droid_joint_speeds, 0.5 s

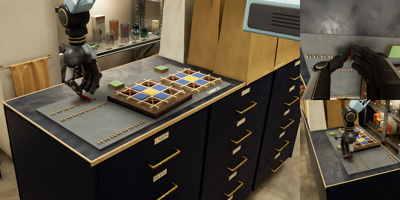R joints -41 75 -33 79 46 41 85, 774 245 62, 0 -7 -100, -5 -100 7, 13, tips 0 -19 176, 30 17 178, 0 17 178, -30 17 178. Torso joints 826. Base. Camera -177 997 574, 58 -70 -42, -76 -64 2

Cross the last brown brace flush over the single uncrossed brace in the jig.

[0.02, 0.03, 0.01, -0.02, 0.01, -0.02, -0.01, 0.92, 0.000, 0.000, 0.000, 0.000, 0.000, 0.000, 0.000, 0.000, 0.000, 0.000, 0.000, 0.000, 0.000, 0.000, 0.000, 0.000]
